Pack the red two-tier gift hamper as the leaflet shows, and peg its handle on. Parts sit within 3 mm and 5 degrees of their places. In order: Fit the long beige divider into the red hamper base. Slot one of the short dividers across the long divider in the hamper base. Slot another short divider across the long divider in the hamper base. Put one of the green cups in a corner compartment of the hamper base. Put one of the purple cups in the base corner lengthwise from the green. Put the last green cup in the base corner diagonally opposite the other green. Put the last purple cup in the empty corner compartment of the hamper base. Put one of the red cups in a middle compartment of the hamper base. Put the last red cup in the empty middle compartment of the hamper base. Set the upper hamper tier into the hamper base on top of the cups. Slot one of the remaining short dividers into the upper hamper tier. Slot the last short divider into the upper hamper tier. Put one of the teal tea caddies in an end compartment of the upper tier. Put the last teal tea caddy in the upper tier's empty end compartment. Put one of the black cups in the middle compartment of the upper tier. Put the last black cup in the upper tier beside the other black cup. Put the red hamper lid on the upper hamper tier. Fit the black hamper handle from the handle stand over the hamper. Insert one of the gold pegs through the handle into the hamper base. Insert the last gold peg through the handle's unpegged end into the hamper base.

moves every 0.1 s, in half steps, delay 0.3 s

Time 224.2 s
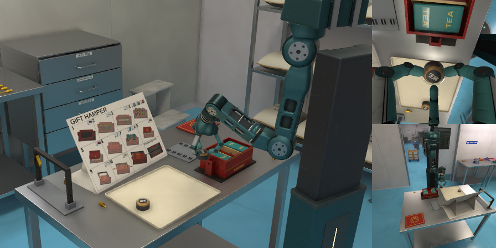C524 R527706648496600504533506406043t500469637i525515636m474515636e590676603

R554506593503540503500i496496498m504496498
R547510581501532502500i496496498m504496498
R538514562501524502500i496496498m504496498
R525518545502518501500i496496498m504496498
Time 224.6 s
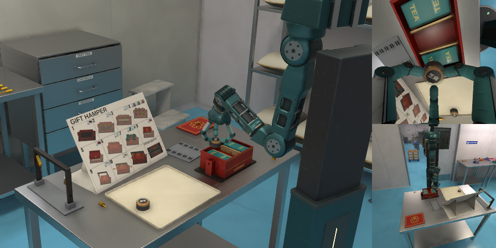C524 R540704669493599509495508400043t500469637i525515636m474515636e589675606

R513520524502510499500i496496498m504496498
R502518508i496496498m504496498
R500512500t500503499i496496498m504496498
R499504498i496496498m504496498
